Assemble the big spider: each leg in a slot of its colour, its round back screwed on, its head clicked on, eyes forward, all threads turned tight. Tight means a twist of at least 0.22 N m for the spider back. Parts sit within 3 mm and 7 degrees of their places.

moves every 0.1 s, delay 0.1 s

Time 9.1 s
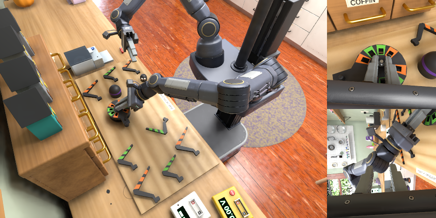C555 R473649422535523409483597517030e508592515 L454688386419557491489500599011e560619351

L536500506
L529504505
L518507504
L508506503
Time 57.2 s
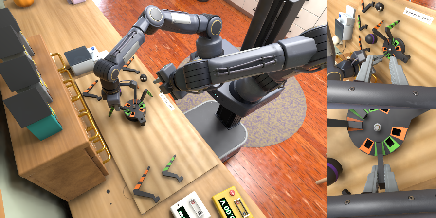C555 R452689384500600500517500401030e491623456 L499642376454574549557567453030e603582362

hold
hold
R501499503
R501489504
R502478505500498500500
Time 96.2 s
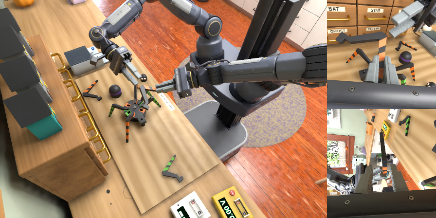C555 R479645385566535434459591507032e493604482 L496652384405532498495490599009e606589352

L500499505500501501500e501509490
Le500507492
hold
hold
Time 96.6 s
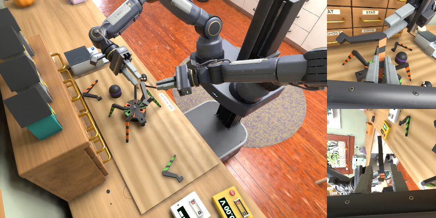C555 R479645385566535434459591507032e493604482 L496652385405532499496490599009e607589351

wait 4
R505502498
R510505492
R514507487500499500500
R516508485
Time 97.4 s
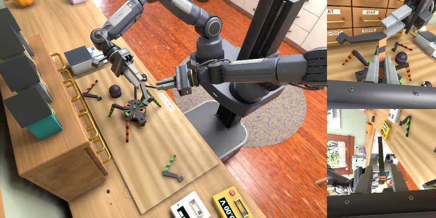C555 R483647381567535434459591507032e494604480 L496652385405532499496490599009e607589351

R514508488
R511506493 L499501503
R506503497
hold
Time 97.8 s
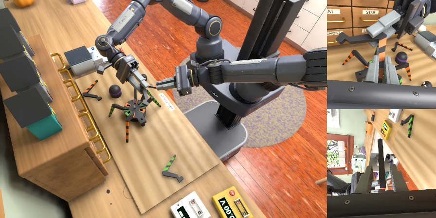C555 R486649377567535434459591507032e494604478 L496652385405532499496490599009e606590351

hold
hold
R501501503500500500468
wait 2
R500500502
hold
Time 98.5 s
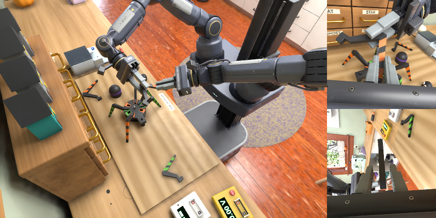C555 R486649377567535434459591507010e494604478 L496652385405531499496490599009e606590351

hold
hold
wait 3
L500500503500501500523
hold
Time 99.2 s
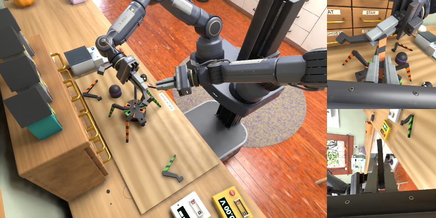C555 R486649377566535434459591508009e494604478 L496652385405531499496490599009e606590351

hold
L500501503
hold
hold
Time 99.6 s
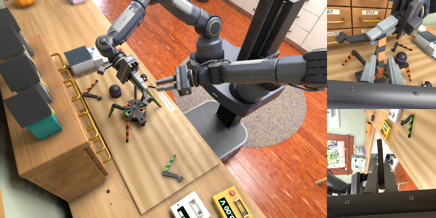C555 R486649377567535434459591507009e494604478 L496652385405531500496490599032e606590351

hold
hold
L504496502
L512489502e520498500
R500501504499498502500 L519489496500497499500e527498501
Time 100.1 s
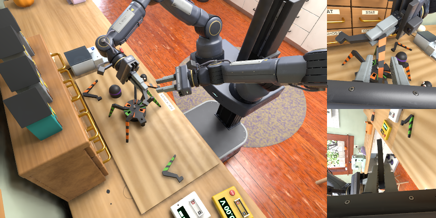C555 R486649377567535434459591507009e494604478 L497651385405531500497490599032e610588352

R497501506498495507500 L521496485500492497500e525498501
R492502508497490512500e500509476 L517508476501487495500e514500499
R488502511495486517500e503509469 L510519470501484495500e498505493
R487503512494483520500e505509466 L506527467501483494500e488511487
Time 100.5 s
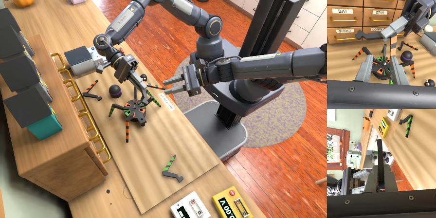C555 R483650380569543442445583497009e495604473 L505652375408537485480489597032e616586355

R487503513494483521500e505509467 L506528467501483494500
R487504513494483521500e506510467 L506528466501482494500
R487505514495483521500e505511469 L507528466501482494500
R486507513495483521500e503512472 L507528467501483494500
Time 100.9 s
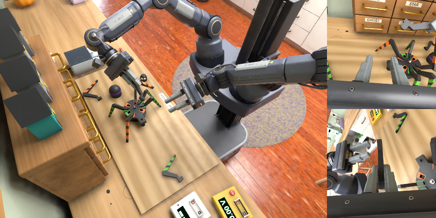C555 R477651384566560454426562475009e498604465 L508664360418545464455491589032e609591350

R486509513494483521500e503512475 L507527467501483494500e480515486
R485512513494482521500e504511475 L507528467500482494500e479516488
R485514513494482521500e506509476 L507528467500482494500e479519487
R484516512494483521500e507507478 L508528468501482494500e481521485
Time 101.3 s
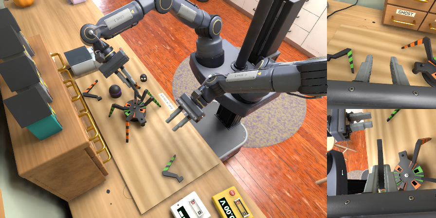C555 R471655388557573463420539454009e502603459 L510674347432551448437494577032e600596346

R484518512494483522500e508505480 L508528467501482494500e482522485
R484520512494483522500e509504480 L507525471501484495500e484521487
R484522512494483521500e510504481 L506519478501487496500e488518489
R483523512494483521500e510503481 L505512487500491497500e492514491
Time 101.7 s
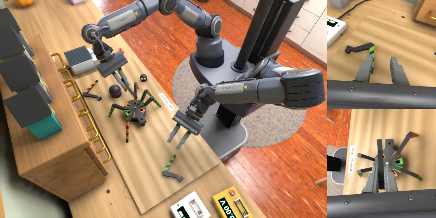C555 R462663393538587469428506430009e508600455 L513686332452557433419499558032e594602342

R483523511494483521500e510503481 L502505496
R484524510494483521500e510504481
R484527511495484521500e509505483 L500500502
R487527509496488516500e503509486
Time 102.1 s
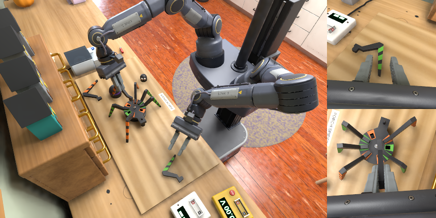C555 R456672396521593469446484417009e514597451 L514688331455557431417500555032e592604342

R493525506498493509500e496512488
R498518503
hold
hold
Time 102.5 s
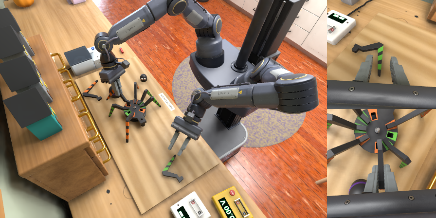C555 R453681398513594468456476413009e513598450 L514687331455557431417500555032e592604342

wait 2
R501501502
hold
R501502502
hold
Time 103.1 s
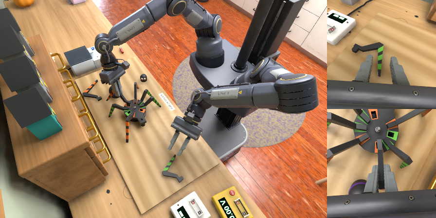C555 R453681398513594468456477413009e513598450 L514687331455557431417500555032e592604342

hold
hold
R501500503499500501500
R501500504
hold
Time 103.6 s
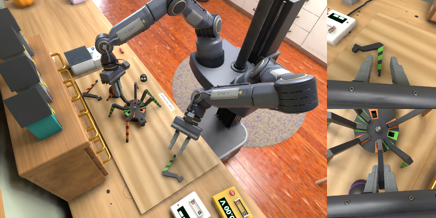C555 R453681398512594467456476413009e514597450 L514687331455557431417500555032e592604342

R500502502
R500504502
R501504502
R501503503
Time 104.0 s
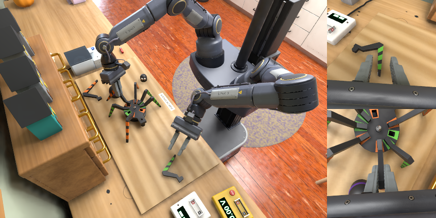C555 R453682398512594467456476413009e514597450 L514687331455557431417500555032e592604342

hold
R501501503
hold
R501501502501501499500
R501501502503501498500
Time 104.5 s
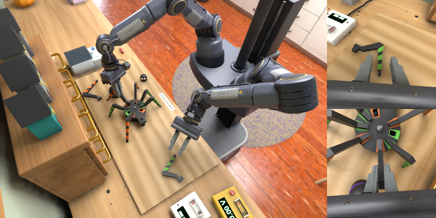C555 R453683398513594468456476414009e513598450 L514687331455557431417500555032e592604342

R500502500507500497500
R499503499510500496500
R499504499511500495500e488536475
R499505499510500495500e488540475
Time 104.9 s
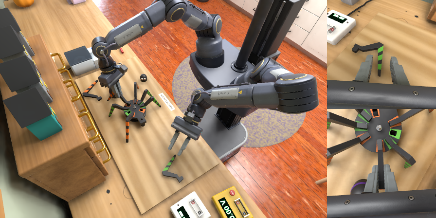C555 R452683397518596480454490412009e511604444 L514688331455557431417500555032e592604342

R500505499508500496500e488537480
R501505500505500497500
R501504501
R501504502
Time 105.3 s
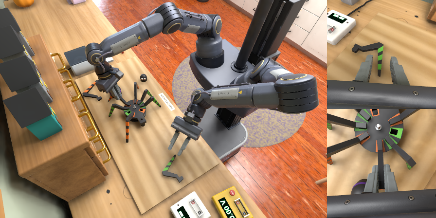C555 R452685396523597488454500411009e509612440 L514687331455557431417500555032e592604342

hold
hold
R501501502500500500521
hold
hold
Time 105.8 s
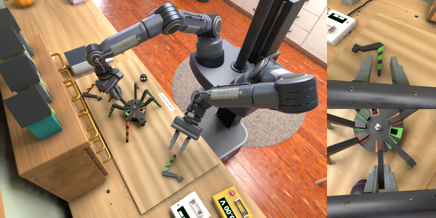C555 R452686396523597488454500411022e509612440 L514687331455557431417500555032e592604342

hold
R502501503
hold
R501495503 L499505500
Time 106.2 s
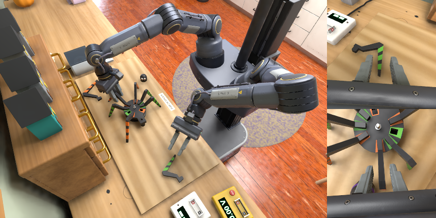C555 R452686396523597488454500411030e509612440 L514688331455557431417500555032e592604342

R499485503 L497514496501499500500
R498478504 L496521492
R498476505 L495524491
R499481505 L496522493500499500500
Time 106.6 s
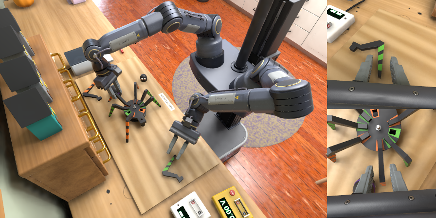C555 R451677397523597488454500411030e509610442 L512696327456558432416500555032e589609339

R501491504 L497517496
L499511498
hold
hold
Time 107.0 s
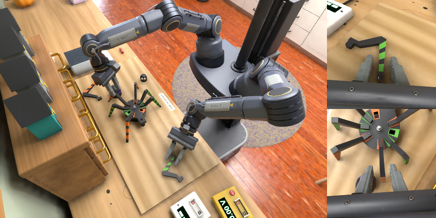C555 R451675397523597488454500411030e508610442 L511700326456558431416500554032e587613337

L500500502
hold
L500500502500500500468
hold
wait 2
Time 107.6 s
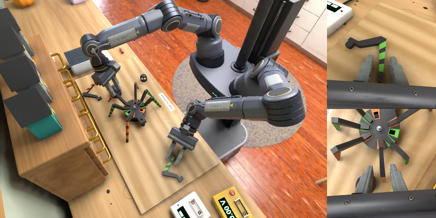C555 R451675397523597488454500411030e508610442 L511700326456558431416500554009e587613337

hold
hold
R504497503499502498500 L500494502
R509492504499505493500 L500483502e509494500
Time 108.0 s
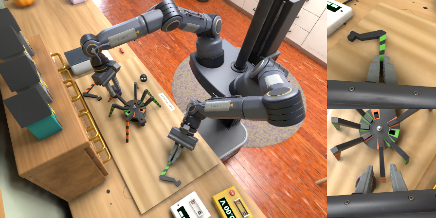C555 R451675397523597488454500411030e508610443 L511700326456558431416500554006e587612338

R516486505498510487500 L497472506499505500500e515487503
R521482506498514482500 L491466511497513500500
R524478506497516479500 L486466517495521501500
R525476506497517478500 L483472521494525501500
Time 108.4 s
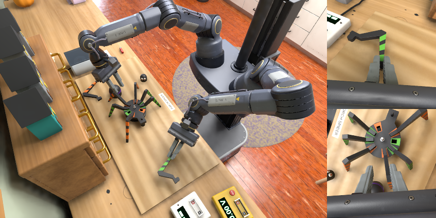C555 R457669398540590480442508419030e506608447 L509688328448556436423501564006e595603341

R524476505497517478500 L482478523494526500500
R522476504497517478500 L481480523494527500500
R520478503497517478500 L482480523494528500500
R519479502496517478500 L482480524494528501500
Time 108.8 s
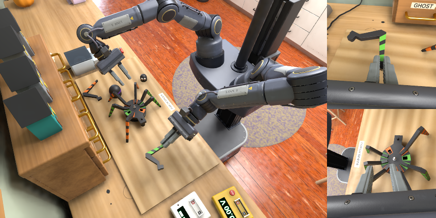C555 R466658399559573464429526435030e505604454 L501678337427551455452508588006e602597344

R516482501496517478500 L483480524495527501500e516505493
R512485499497516478500 L484480524495527500500e515510489
R509488497497517477500 L484479524494528500500e513512488
R507490496497517478500 L484480524494527501500e506510491
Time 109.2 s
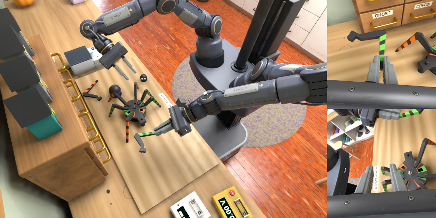C555 R472651398568550446426547451030e504600460 L494670346414549484490515598006e609597343

R504493495497517478500 L485481525495527501500e498505496
R500495494497516479500 L486481525495527501500e490498502
R498499492497516479500 L486481524494527501500e483494507
R496501490497517478500 L486479525494528501500e477493510
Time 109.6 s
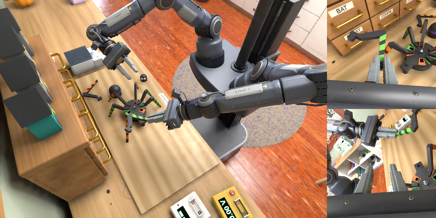C555 R473648394563523425436570467030e503599463 L486661357414548518533524591006e607594346

R493503490497517478500 L488481525494527500500e473494511
R492504490497517478500 L488481525494527500500e469498509
R491505490497517479500 L490483522495524500500e469502506
R490506489497517479500 L493487518496520500500e472505503
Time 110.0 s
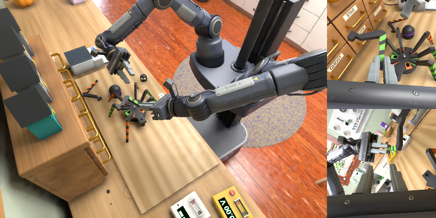C555 R469649389546501411455586478030e502600465 L481653366426550545564531570006e597590352

R491505491497515481500 L496492513498513500500e479507500
R493505493498512484500 L498496507499506500500
R496503497498508490500
hold
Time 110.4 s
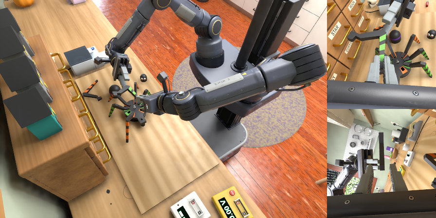C555 R466651385528489405472594481030e501601466 L480650369432552552572533562006e593590354

R500500501500501499500
hold
R501500502
R500500501500499501500
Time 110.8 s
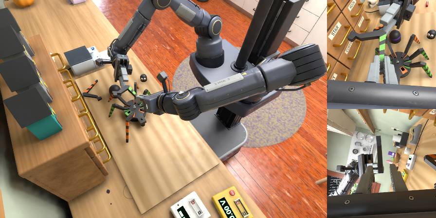C555 R465651385527489404473594481030e501601466 L480650369432551552572533562006e593590354

R498497497501499502500
R500496491
R504496483
R507498480
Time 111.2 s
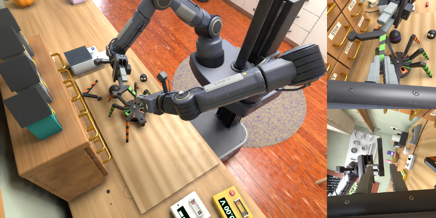C555 R465649382528490405471594482030e502601464 L480650369432551552572533562006e593590354

R507498483
R504499491
R502500497
hold
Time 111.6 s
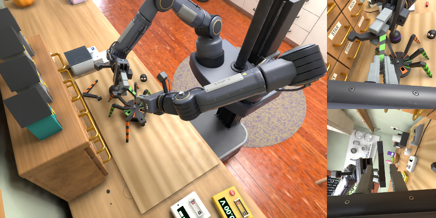C555 R467649375528490405471594482030e502601462 L480650369432551552572533562006e593590354

R501500502
hold
hold
R501501502500499500470
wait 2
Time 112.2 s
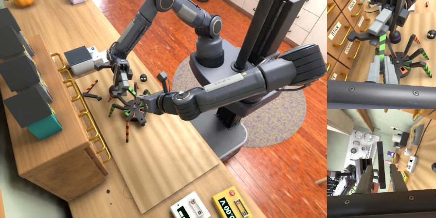C555 R467649375529490405472594482030e502601462 L480650369432551552572533562006e593590354

hold
hold
hold
hold
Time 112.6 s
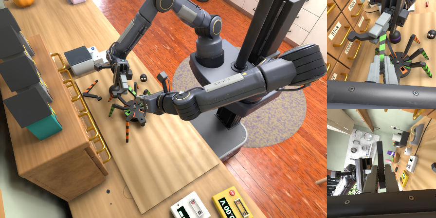C555 R467649375529491405472594482009e502601462 L480650369432551552571533562006e593590354

hold
hold
hold
L501501502500500500530
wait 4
L500500502
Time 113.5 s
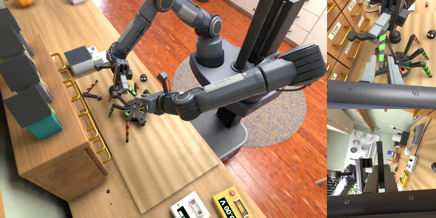C555 R467649375529490405472594482009e502601462 L480651369432551552572532562036e593590354

hold
hold
L504495501
L510486499e502496503
R500500502501502498500 L520482494501496500500e513490508
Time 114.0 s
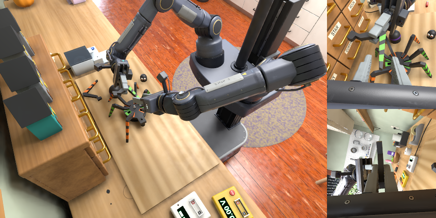C555 R467649375529490405472594482009e502601462 L481649368432551552572532562036e595588356

R498500501503506493500 L530486487503489499500
R496500500505510487500 L536496480505481498500
R494501499508514482500 L539506476507476497500
R493502499509517479500 L539514474508473496500
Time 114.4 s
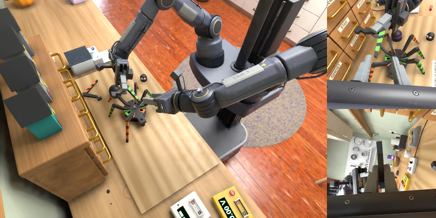C555 R465649375515494401486599491009e505597464 L496645360422550538555526579036e610581363

R492502499509518478500 L540516474508472496500
R492502500509517478500 L540516474508472496500
R493502500510516479500 L540516474508473496500
R493503500510517478500 L541517473509473496500
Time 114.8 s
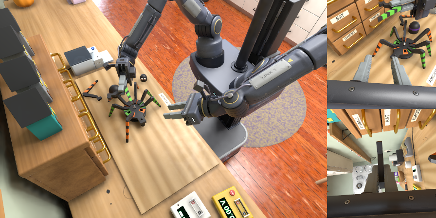C555 R462649374493504400514599503009e513589467 L510651349415551514524514596036e622577372

R494503501509517478500 L541516474508473496500
R494504501509517478500 L538515477507475496500
R494504502510517479500 L530512482506480497500
R494506502510517479500e513494493 L521509488504487498500
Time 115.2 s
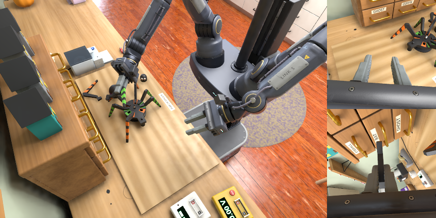C555 R459651373473523406546589508009e520583470 L526657338418556489488503599036e629574380

R495507502510517478500 L510504496502494499500
R496508502509515481500 L502501501
R497507503507512485500
R499508504505510488500
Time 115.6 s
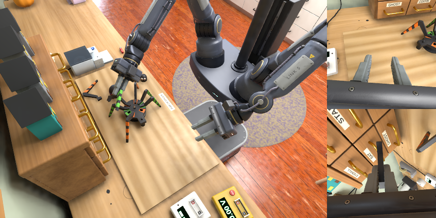C555 R457653373463544418571570506009e523581472 L530659336420557484480500598036e629574381

R499508503505509488500e500505485
R498508502505509488500e516504465
R499509502505511486500e529505449
R500509503506512485500
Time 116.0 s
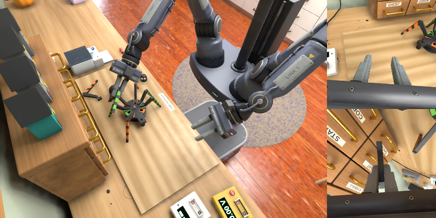C555 R456656373461558428584554499009e528580465 L530659336420557484480500598036e629574381

R499511504508514483500
R498514504509516480500
R499516504509518478500 L500501502
R499517504509518478500
